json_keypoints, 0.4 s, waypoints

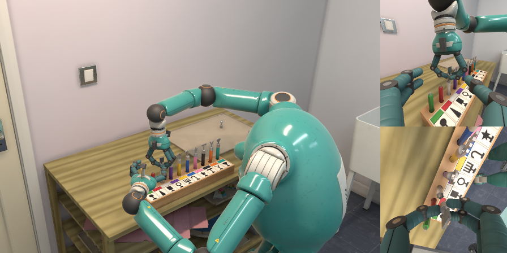R 465 52 129, -9 0 -100, -99 6 9, 6, tips 0 -13 129, 12 12 131, -12 9 129. L 465 150 185, 20 -98 -5, -98 -19 -7, 80, tips 0 49 145, 12 -48 147, -12 -48 147. Base. Camera -72 1271 977, 29 -85 -45, -94 -34 3
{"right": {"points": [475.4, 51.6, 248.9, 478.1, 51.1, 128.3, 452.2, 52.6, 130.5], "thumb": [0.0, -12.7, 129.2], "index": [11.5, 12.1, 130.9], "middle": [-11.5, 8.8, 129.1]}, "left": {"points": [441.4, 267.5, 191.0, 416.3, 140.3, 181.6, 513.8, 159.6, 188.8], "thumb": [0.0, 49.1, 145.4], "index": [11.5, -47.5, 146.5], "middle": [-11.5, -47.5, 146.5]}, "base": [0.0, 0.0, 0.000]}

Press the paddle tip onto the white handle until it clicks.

{"right": {"points": [479.2, 45.3, 241.8, 481.6, 40.1, 121.5, 461.6, 39.9, 122.8], "thumb": [0.0, -9.5, 128.9], "index": [11.5, 5.9, 127.7], "middle": [-11.5, 8.0, 128.7]}, "left": {"points": [474.1, 202.4, 186.1, 448.8, 75.2, 176.8, 546.6, 94.5, 184.0], "index": [11.5, -47.9, 146.5], "middle": [-11.5, -47.9, 146.5]}}
